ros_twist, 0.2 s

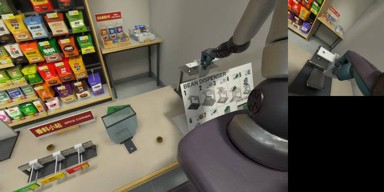R 523 -259 1042, 23 -6 -97, 97 -12 23, 0, tips 15 40 124, 17 52 126, 6 45 62, -10 43 56, -22 42 51. Base. Camera -7 296 1419, 73 -26 -63, -38 -93 -6

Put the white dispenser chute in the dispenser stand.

twist: {linear: {x: -0.001, y: -0.002, z: -0.002}, angular: {x: 0.00, y: 0.00, z: 0.00}}
gripper: {position: 0.000}
thumb: {thumb_x: 0.000, thumb_y: 0.000, thumb_z: 0.000}
index: {index_x: 0.000, index_y: 0.000, index_z: 0.000}
middle: {middle_x: 0.000, middle_y: 0.000, middle_z: 0.000}
ring: {ring_x: 0.000, ring_y: 0.000, ring_z: 0.000}
little: {little_x: 0.000, little_y: 0.000, little_z: 0.000}
cmd_vel: {linear: {x: 0.000, y: 0.000}, angular: {z: 0.00}}
